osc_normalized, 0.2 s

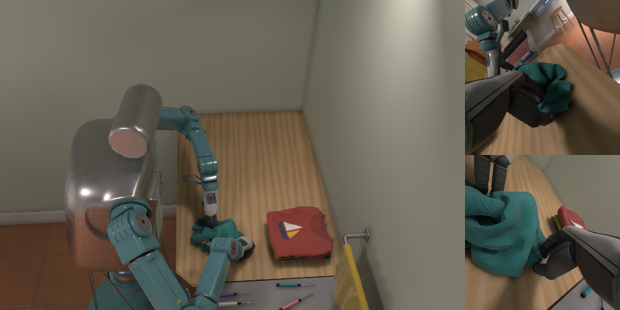R 420 -140 784, 1 1 -100, 77 64 2, 21, tips 16 32 123, 21 68 125, 4 69 125. L 328 27 788, 1 0 -100, -8 100 0, 33, tips 15 -23 124, 21 -70 125, 4 -71 125. Base. Camera 241 -1049 2220, 11 70 -71, 99 -14 2

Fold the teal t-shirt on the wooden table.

[0.001, -0.003, 0.003, 0.000, 0.000, 0.000, 0.15, -0.002, -0.037, -0.003, -0.001, 0.035, -0.003, 0.000, 0.036, 0.001, 0.000, 0.000, 0.000, 0.000, 0.000, 0.000, 0.86, 0.001, -0.076, -0.026, 0.000, 0.047, -0.012, 0.000, 0.029, -0.008, 0.000, 0.000, 0.000]
